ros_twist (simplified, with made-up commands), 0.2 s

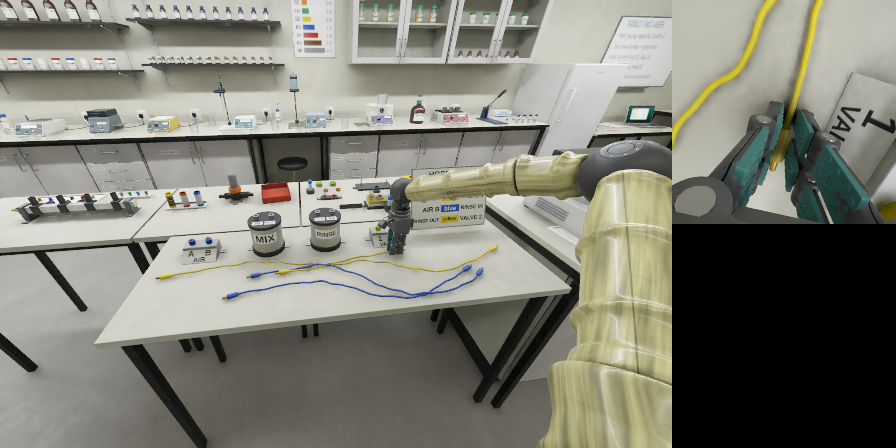R 766 -502 20, -2 0 -100, 98 -18 -2, 14. Base. Head -20 32. Camera 134 -32 601, 79 -30 -53, -35 -94 0

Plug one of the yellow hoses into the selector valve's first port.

twist: {linear: {x: -0.001, y: 0.003, z: 0.081}, angular: {x: 0.05, y: -0.01, z: -0.04}}
gripper: {position: 0.000}
cmd_vel: {linear: {x: 0.000, y: 0.000}, angular: {z: 0.00}}
head: {pan: 0.00, tilt: 0.00}
